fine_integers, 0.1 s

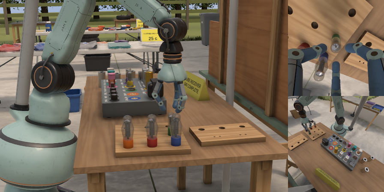R 245 -351 117, 0 1 -100, 91 -42 0, 42, tips 0 -29 146, 25 15 147, -25 14 146. Base. Camera -421 -1279 459, 50 83 -26, 85 -52 -2
24478,-35116,11684,-26467,-16816,-35,4202,0,-2884,14617,2546,1467,14667,-2498,1434,14637,0,0,0

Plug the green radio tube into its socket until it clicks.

24487,-35083,10179,-26471,-16817,-37,3407,0,-2484,14617,2146,1167,14667,-2098,1234,14637,6,17,1
